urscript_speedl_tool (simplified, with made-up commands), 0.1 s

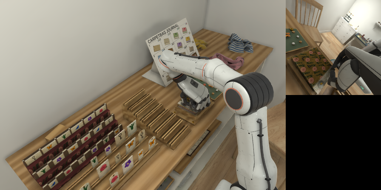R 229 765 788, 0 100 0, 93 0 -38, 3, tips 25 48 155, 25 82 157, 9 63 96, -14 59 85, -31 58 77. Base. Camera 1634, -2 65 76, 100 3 0

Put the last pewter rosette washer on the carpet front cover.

speedl(in_tool([-0.001, 0.000, 0.026, 0.00, 0.00, 0.00]), a=5)
rq_move(255)
set_thumb([0.000, 0.000, 0.000])
set_index([0.000, 0.000, 0.000])
set_middle([0.000, 0.000, 0.000])
set_ring([0.000, 0.000, 0.000])
set_little([0.000, 0.000, 0.000])
set_base([0.000, 0.000, 0.00])
